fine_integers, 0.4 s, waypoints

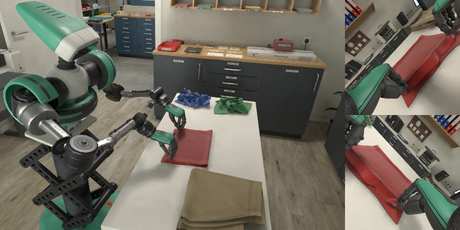R 497 73 817, 23 2 -97, 92 34 22, 0, tips 14 38 125, 20 51 126, 4 54 126, -13 47 122, -28 49 109. L 467 306 816, 22 1 -98, -96 18 -22, 0, tips 12 -43 124, 21 -45 124, 3 -53 126, -13 -47 122, -28 -49 109. Base. Camera 801 -826 1520, -28 84 -47, 95 32 2
49662,7305,81736,17017,24175,2173,11,1433,3777,12545,2026,5135,12587,448,5440,12585,-1265,4699,12180,-2779,4881,10923,46743,30559,81552,-18902,22736,-2016,0,1250,-4305,12414,2066,-4549,12398,347,-5265,12579,-1281,-4739,12171,-2800,-4917,10930,0,0,0

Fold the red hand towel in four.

49616,7264,80951,17034,24193,2132,0,1921,7488,10744,1907,3107,11643,497,4350,12086,-1262,4682,12172,-2775,4877,10923,46739,30610,80750,-18934,22761,-1973,0,1974,-7594,10666,1876,-3052,11633,480,-4111,12003,-1280,-4730,12169,-2792,-4913,10931,36,-22,-1
